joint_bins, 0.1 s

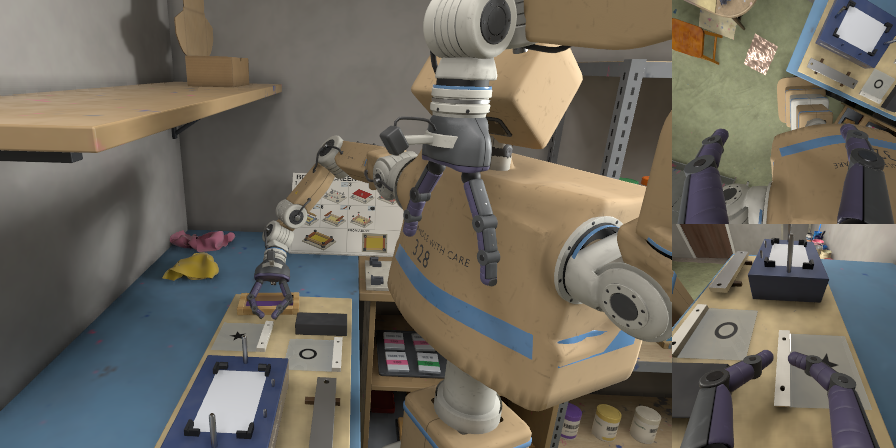R joints -8 91 -41 95 -6 45 132, 287 -396 66, 36 74 -57, 90 -43 1, 16, tips 0 -20 144, 0 12 143. L joints 166 17 -105 106 -83 71 -98, 220 177 452, 0 0 -100, 0 -100 0, 126, tips 0 75 146, 0 -74 147. Torso joints 525. Base. Camera 531 573 644, -38 -87 -33, -92 39 2

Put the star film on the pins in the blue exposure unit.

129 125 129 127 123 127 125 57 128 125 129 128 134 130 128 128 128 128 128 128 128 255 128 128 128 128 128 128 128 128 128 128
